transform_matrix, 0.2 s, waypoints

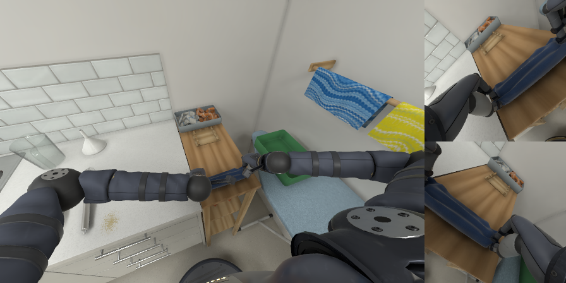R 421 -300 934, 0 0 -100, 100 7 0, 0, tips 15 37 125, 17 51 126, 6 45 63, -10 43 56, -22 42 51. L 423 -90 934, 0 0 -100, -99 14 0, 0, tips 15 -37 125, 17 -51 126, 7 -45 63, -10 -42 56, -22 -42 51. Base. Head -20 46. Camera 126 -28 1511, 66 -24 -72, -34 -94 0
right matrix: -0.066 0.998 -0.001 0.421 0.998 0.066 0.000 -0.300 0.001 -0.001 -1.000 0.934; gripper: 0.000; thumb: 0.015 0.037 0.125; index: 0.017 0.051 0.126; middle: 0.006 0.045 0.063; ring: -0.010 0.043 0.056; little: -0.022 0.042 0.051
left matrix: -0.144 -0.990 -0.004 0.423 -0.990 0.144 -0.002 -0.090 0.002 0.004 -1.000 0.934; gripper: 0.000; thumb: 0.015 -0.037 0.125; index: 0.017 -0.051 0.126; middle: 0.007 -0.045 0.063; ring: -0.010 -0.042 0.056; little: -0.022 -0.042 0.051
base: 0.000 0.000 0.000
head: -0.350 0.797

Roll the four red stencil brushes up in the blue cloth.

right matrix: -0.066 0.998 -0.001 0.421 0.998 0.066 0.000 -0.300 0.000 -0.001 -1.000 0.933; thumb: 0.016 0.038 0.123; index: 0.017 0.054 0.125; middle: 0.006 0.045 0.069; ring: -0.010 0.041 0.062; little: -0.021 0.040 0.057
left matrix: -0.144 -0.990 -0.005 0.423 -0.990 0.144 -0.001 -0.090 0.002 0.004 -1.000 0.934; thumb: 0.016 -0.038 0.123; index: 0.017 -0.054 0.125; middle: 0.007 -0.043 0.070; ring: -0.010 -0.040 0.062; little: -0.021 -0.041 0.054
